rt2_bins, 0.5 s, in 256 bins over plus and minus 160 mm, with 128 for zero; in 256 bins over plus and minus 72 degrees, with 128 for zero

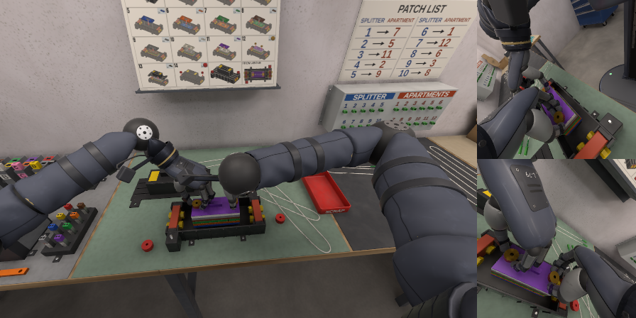R 460 -138 98, 0 0 -100, 94 -35 0, 20, tips 16 28 124, 24 63 126, 6 64 125, -10 40 66, -21 39 59. L 488 -39 98, 0 0 -100, 50 87 0, 20, tips 15 -30 124, 24 -66 125, 6 -65 125, -10 -40 66, -21 -39 60. Base. Head -20 39. Camera 132 -30 520, 73 -27 -63, -35 -94 0

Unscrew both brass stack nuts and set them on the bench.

0 128 127 127 128 128 216 250 129 138 125 127 122 126 127 122 125 128 127 125 129 128 125 127 128 128 128 128 216 251 129 115 124 127 133 127 128 133 126 128 128 124 128 127 124 128 128 128 128 128
